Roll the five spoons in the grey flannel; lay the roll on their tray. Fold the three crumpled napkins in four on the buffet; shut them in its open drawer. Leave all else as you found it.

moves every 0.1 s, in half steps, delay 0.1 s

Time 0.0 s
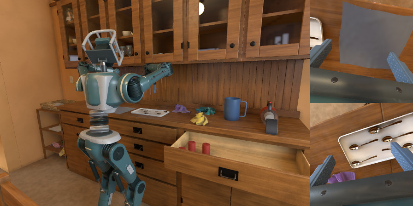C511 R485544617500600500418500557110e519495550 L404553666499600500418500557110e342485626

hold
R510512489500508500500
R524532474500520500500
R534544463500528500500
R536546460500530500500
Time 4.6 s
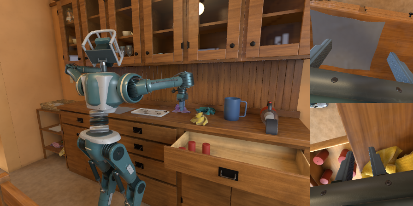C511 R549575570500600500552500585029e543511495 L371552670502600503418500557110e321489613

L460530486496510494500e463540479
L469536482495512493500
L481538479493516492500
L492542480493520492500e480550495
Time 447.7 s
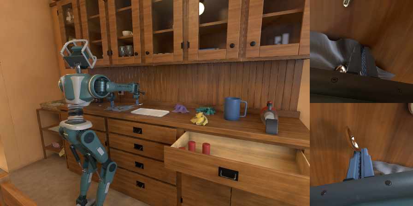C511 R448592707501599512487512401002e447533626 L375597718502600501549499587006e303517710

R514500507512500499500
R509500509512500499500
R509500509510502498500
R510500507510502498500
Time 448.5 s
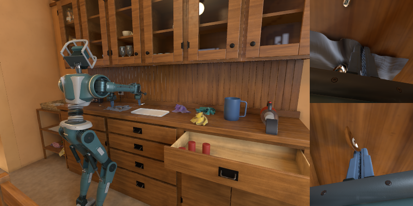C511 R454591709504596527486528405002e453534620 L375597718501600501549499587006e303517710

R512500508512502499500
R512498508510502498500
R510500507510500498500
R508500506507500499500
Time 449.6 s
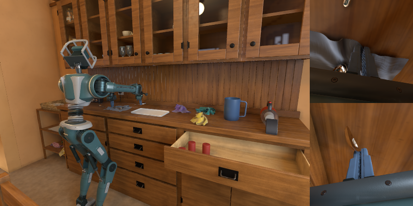C511 R457591711506593537485537408002e456536616 L374597718501600501549499587006e303517710

R501480494 L493502501
R502470487 L496490500499500502540
R503466486 L497478501500500500540
R503468486 L500470500502500501540
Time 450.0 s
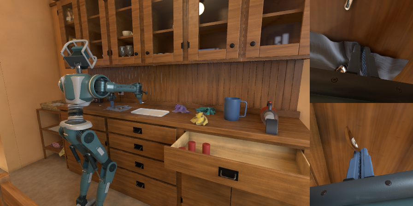C511 R457586709506593537485537408002e457534614 L373596718500600500549500587011e303517710

R506480479504504497500 L497476501500500500540
R511494470506508496500 L497484501500502500540
R517502457509512496500 L495486502500502500536
R520502447512516495500 L495484502499502502500
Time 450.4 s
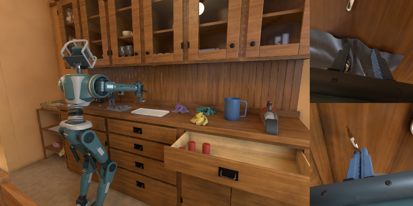C511 R459582704509591539482541410002e461532609 L373591718500600500550499587047e301514710

R525504437514518494500 L492480503499504502500
R528504427517520493500 L491478504500504500500
R529504420517522493500 L491476504500504500500
R530504419517524493500 L489476504499506502500
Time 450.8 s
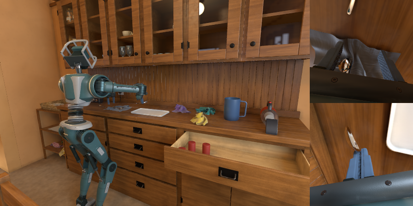C511 R465583689520585548472552419002e469534592 L371587719500600500552500585070e299513710

R529502425517522493500 L491478504e495484497
R526502430515520492500 L491480504500504500500
R523502440513516493500 L492482503500504500500
R518502451511514496500 L493486501
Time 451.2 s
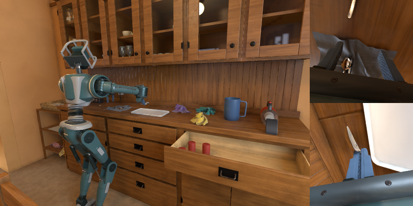C511 R470583673533578554464563431002e472535573 L369582720499600500555501583070e297510709

R514506464508510497500 L496488503501502503500
R509512478504506497500 L499492502
R506518487 L499496502500500500500
R501524494 L499498502
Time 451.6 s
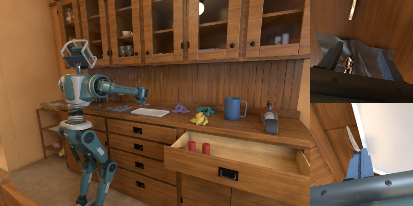C511 R473585666538574555461567437002e472536564 L369579720498600500556501583070e297509709

R500528496 L500496500
R502526496
R502522496 L500498500
R502516496e500498500 L500498500
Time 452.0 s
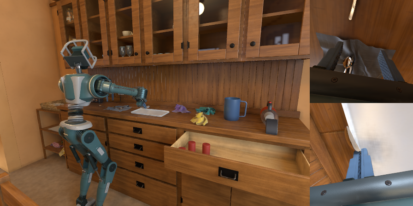C511 R473590665538574555461567437002e472538563 L369579720499600500556501583070e296509709

R501510498
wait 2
R498500499
hold
R502500496
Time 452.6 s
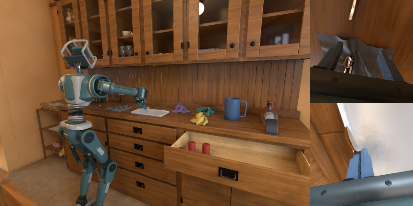C511 R473592665538574555461567436002e472538563 L369578720499600500556501583070e296508709

R507502495
R510502489502502501500
R513504487
R513504487
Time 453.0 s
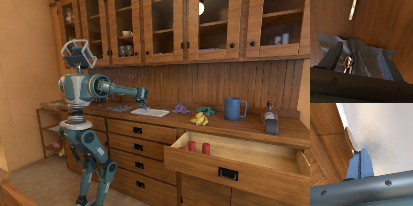C511 R474592663538574555461567437002e472538561 L369578720499600500556501583070e296509709

R513504487
R511502488
R509502491
R504502496
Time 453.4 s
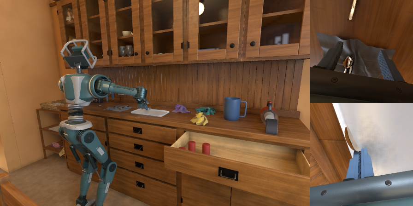C511 R477593660538574555460567437002e472537558 L369578720499600500556501583070e296509709

hold
hold
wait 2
R500504500
R500506500
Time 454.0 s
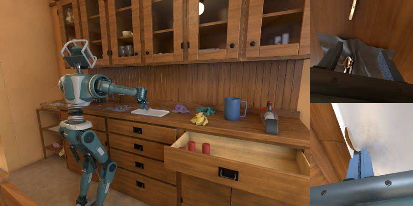C511 R478593660538574555460567437002e471537557 L368578720499600500556501583070e296509709

R500506500500498500500
R500506500
R501506498
R500498500
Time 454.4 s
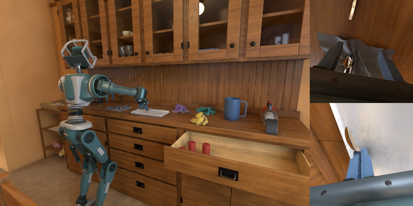C511 R478594660538574556461567437002e471537557 L368578720499600500556501583070e296509709

hold
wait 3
R500500500
hold
R501498498
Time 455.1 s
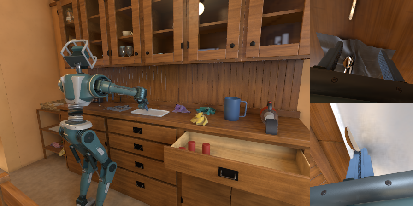C511 R478594660538574556461567437002e471537557 L369578720499600500556501583070e296509709

R501496498500500500512
R499494497
R498494499
hold
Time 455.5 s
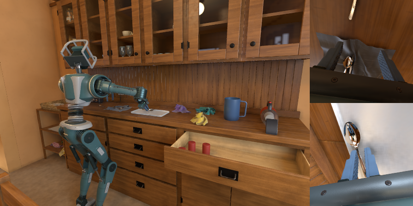C511 R478593659538574556461567437014e471537557 L369578720499600500556501583070e296509709

R500498500
hold
hold
hold
R497496496
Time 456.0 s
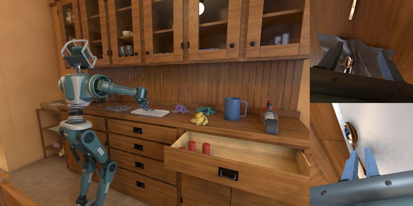C511 R478593659538574556461567437014e471537557 L368578720499600500556501583070e296509709

R496492494
R494488490
R492486489
R492484489
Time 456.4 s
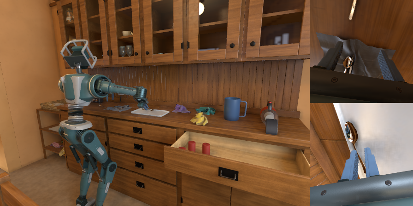C511 R477591658538574556461567437014e471536555 L369578720499600500556501583070e296509709

R490484488
R486488497495500502500
R479490512490498506500
R470488523487498509500
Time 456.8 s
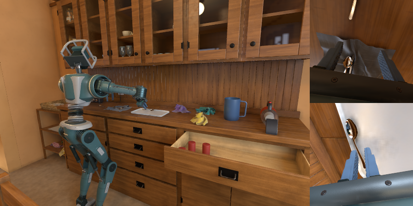C511 R474588657537576554460565435014e471535554 L368578720499600500556501583070e296509709

R461486528481498511500
R452482534478498513500
R443478538475498514500e502488590
R439476541472496515500
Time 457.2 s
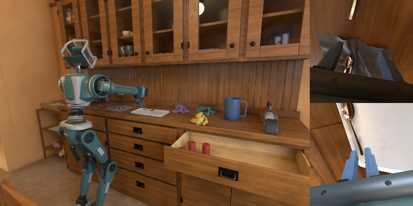C511 R465584663529586543456551426014e473535566 L369578720498600500556501583070e296509709

R435474544470496516540
R434476543471498517540
R431478544474498516540
R428486545477498515540
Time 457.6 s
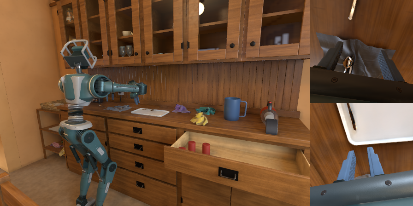C511 R451579673517596524453529417028e470532588 L369578720498600500556501583070e296509709

R428492545482500513537
R429496543486500511500
R431494539486500511500
R437494536487500509500
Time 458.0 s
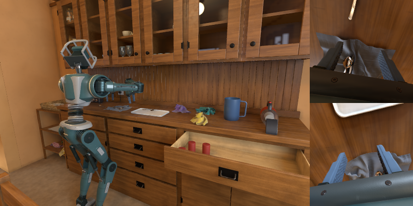C511 R435577682507599510451512414064e463531607 L369578720498600500556501583070e296509709

R448496532489500508500
R458498526490500506500
R468498520493500505500
R478498513496500504500
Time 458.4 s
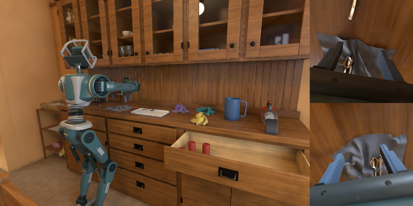C511 R424576689502600501451502413070e454530619 L369578720498600500556501583070e296509709

R487498509
R493498505
R497500501500500500500
R500500500
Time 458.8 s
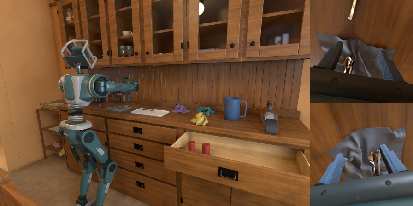C511 R422576690500600500451500413070e451530622 L369578720499600500556501583070e296509709

hold
R502500501500500500493 L500500500500500500497
R502502505501500498500 L504502504
R503504513504500497493 L510504507500500500497
R505508521507500495500 L518506513500500500497
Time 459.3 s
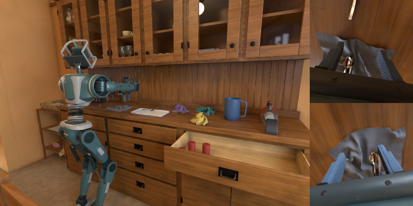C511 R422576691500600500451500413063e451530622 L369579721499600500556501583067e297509709

R508512529510500494493 L526510520500500500497
R511516541513500491500 L536512527501500498497
R515520550517500488493 L544516533501500498497
R516522557520500488500 L548518538501500498497
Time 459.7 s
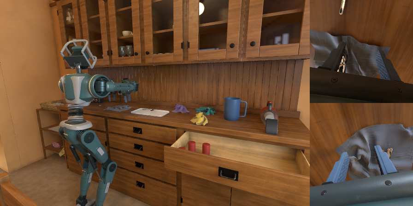C511 R424578697505600507451509413051e449530624 L374581725499600500556501583061e303510710

R516522557520500488493 L550518539501502498497
R514520552517500488500 L546516537501502498497e555514494
R512516544514500489493 L539516529500500500497e549512491
R509518531510500494500 L524518519500500500497e532514494
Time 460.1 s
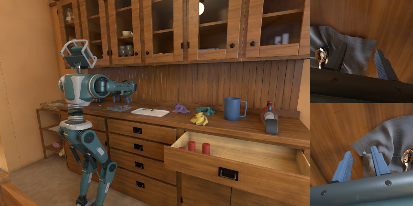C511 R427583709514597520453525416037e445532627 L385584733500600500557500582055e315514709

R506522519506500496493 L512522511501500498497e519514498
R504526511 L506526505501500498497
R503530508503500499493 L502530501500500500497
R504534506 L500532500500500500497
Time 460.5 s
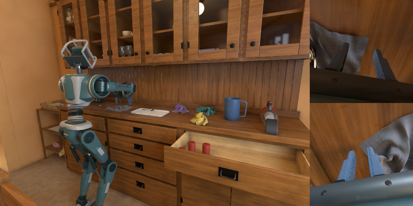C511 R429588714518595525454531417023e443534629 L388589736500600500557500582049e320518708

R504532506500500500494 L500530500500500500497
R502524505 L500524500500500500497
R501516503 L500514500500500500497
L500506500500500500497
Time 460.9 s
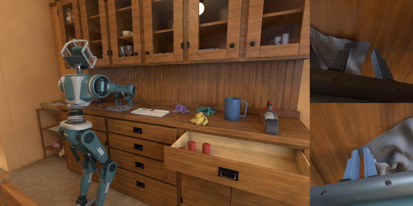C511 R429594715518595525454531417010e441537630 L388595736500600499557501582043e321521708

R500502500 L500502500500500500497
L500500500500500500497
R500500500500500500503 L500500500500500500497
R500498500500500500503 L500500500500500500497
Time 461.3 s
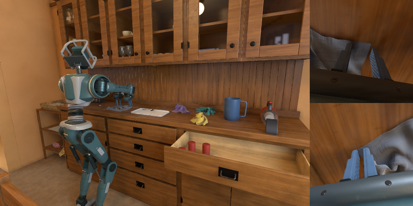C511 R429595715518595526454531417010e441538630 L388596736500600499557501582037e321522708

R500498500500500500503 L500500500500500500497
R500500500500500500495 L500500500500500500497
L500500500500500500497
L500500500500500500497
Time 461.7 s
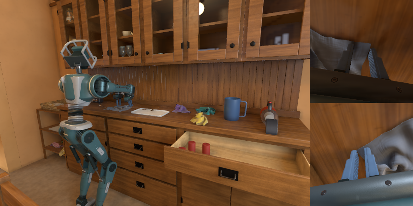C511 R429595715518595526454531417013e441537630 L388596736500600499557500582031e321522708

L500502500500500500497
R500502500 L500502500500500500497
R501504503 L500504500500500500497
R501504503 L500504500500500500497
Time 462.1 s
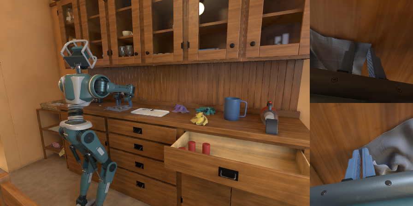C511 R429595715518595526454531417006e441538630 L388596736500600499557501582025e321522708

R502504501 L500504500500500500497
R500504500 L500502500500500500497
R502504501 L500504500500500500497
R499504502 L500504500500500500497
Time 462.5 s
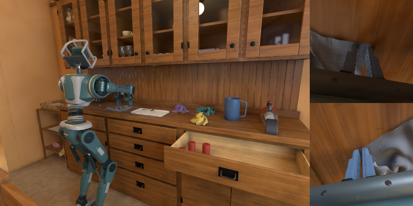C511 R430596716518595525454531417006e441538630 L388597736500600499557501582019e322522708

R499506502 L500504500500500500497
R502506501 L500506500500500500497
R504506500 L501506503500500500497
R507506499 L500504504500500500497
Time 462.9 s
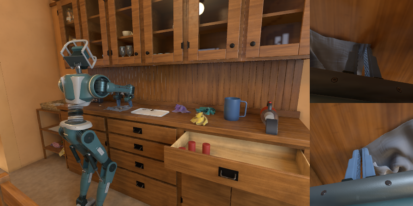C511 R430596716518595526454531417005e440538630 L388597736500600500557500582013e322522708

R510506498 L502504505500500500497
R513506497 L501506507
R515504496 L503504508500500500497
R515504496 L503504508
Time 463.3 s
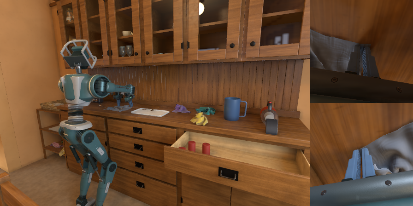C511 R431596716518595526454531417005e441538629 L389597736500600500557500582008e322523708

R518504496 L503504508500500500508
R519504494 L502504510
R521504495 L504504511
R520504496 L504504511
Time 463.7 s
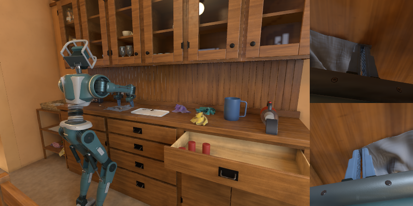C511 R434596715518595526454531417005e443538628 L389597738500600500557500582006e323523708

R522504496 L504504511
R523504494 L504504511
R521504493 L504504511
R519504494 L504504511
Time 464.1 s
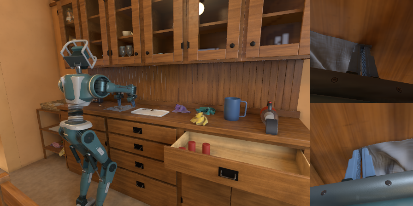C511 R438596714518595526454531417005e445538627 L390597740500600500557500582006e325524707

R520504496 L502506510
R520504496 L502504510
R518504496 L502504510
R515504496 L502504510
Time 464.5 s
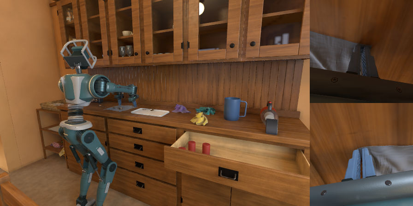C511 R442596713518595526454531417005e446538625 L391597742500600500557500582006e327525706

R513504497 L503504508
R511504496 L501506507
R510504498 L502504505
R507504499
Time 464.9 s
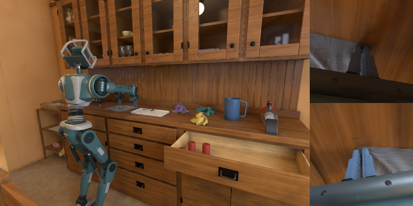C511 R444596712518595526454531417005e447538624 L391597744500600500557500582006e328525706

R505504498
L499504502
hold
hold
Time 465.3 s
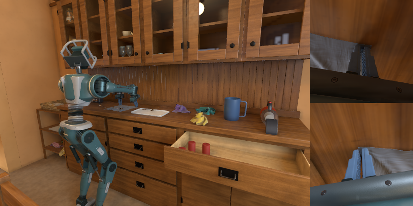C511 R445596712518595526454531417005e448538624 L391597744500600500557500582006e329526706

R503500499 L499500502
R501492498 L499492502
R499480497 L499480502
R496470496500500500540 L498468499500500500540
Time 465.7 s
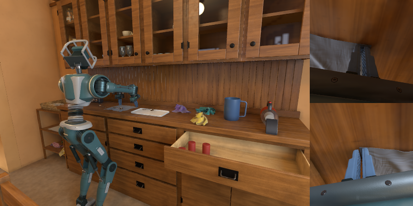C511 R446596711518595525454531417006e448538624 L391597744500600500557500582006e329525706

R490470488497500501540 L491468496500500500540
R485476486496500504540 L480474490500500500540
R481478479492500507534 L467474486
R475476474489500508500 L457470478
